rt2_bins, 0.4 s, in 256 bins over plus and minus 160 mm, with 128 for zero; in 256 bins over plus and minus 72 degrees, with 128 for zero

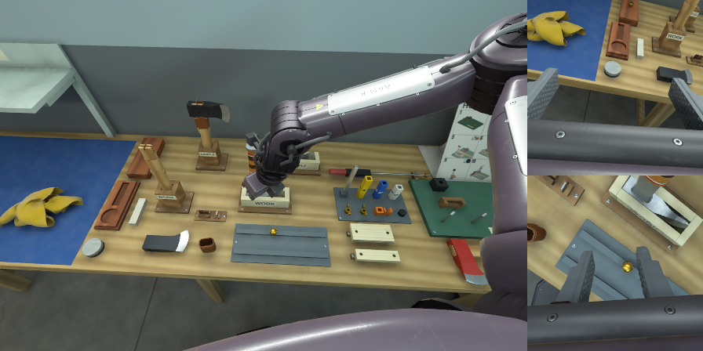R 491 -89 214, 28 14 -95, 42 -91 0, 41. L 264 542 304, 88 -24 -42, -22 -97 10, 110. Base. Head -13 52. Camera 126 -15 759, 60 -14 -79, -22 -97 0

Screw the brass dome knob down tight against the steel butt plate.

0 112 123 95 125 134 157 159 128 128 128 128 128 128 0 128 128 128 128 128
